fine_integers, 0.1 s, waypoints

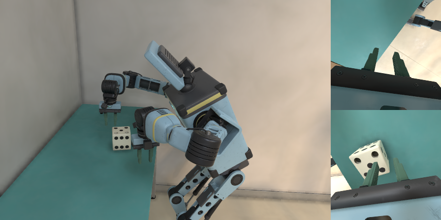R 499 -109 152, 1 0 -100, 99 -16 1, 36. L 368 256 144, -1 0 -100, -99 -11 1, 36. Base. Camera 527 1205 786, -22 -89 -39, -97 22 5
49926,-10903,15246,23828,20341,111,3599,36782,25595,14440,23359,-20960,-73,3591,0,0,0

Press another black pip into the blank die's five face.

50642,-17808,15639,24010,20260,19,3599,36856,25462,14471,23403,-20871,-34,3591,5,1,1
